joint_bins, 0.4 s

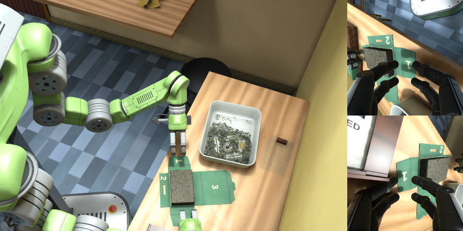R joints 17 -16 71 54 156 152 26, 480 -167 813, 1 60 -80, 1 80 60, 24, tips 18 -20 147, 18 20 147, -18 20 147, -18 -20 146. L joints 7 -14 60 70 153 156 29, 472 102 824, -1 -58 -81, 8 81 -58, 24, tips 18 20 147, 18 -20 147, -18 -20 147, -18 20 147. Torso joints 592. Base. Camera 410 -546 1907, 4 60 -80, 100 -8 0

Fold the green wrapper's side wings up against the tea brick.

128 129 122 130 132 122 132 49 128 128 128 128 128 128 128 128 128 128 128 128 131 132 113 131 141 116 141 50 128 128 128 128 128 128 128 128 128 128 128 128 128 128 128 128
